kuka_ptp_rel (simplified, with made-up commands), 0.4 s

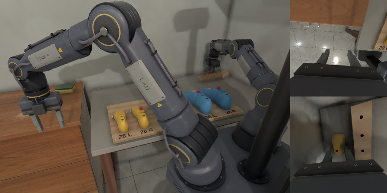R joints 18 63 -22 27 -1 69 73, 666 -512 22, 19 -13 -97, -97 15 -21, 35. L joints 17 21 -34 77 -2 71 -58, 376 560 130, 0 0 -100, -18 -98 0, 60. Torso joints 403. Base. Camera -195 458 499, 79 -38 -49, -45 -89 -3

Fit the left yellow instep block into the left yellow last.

R: PTP_REL {A1 -5.41, A2 -2.15, A3 -1.10, A4 7.50, A5 -1.04, A6 -3.62, A7 4.27}
R: GRIP(32.4)
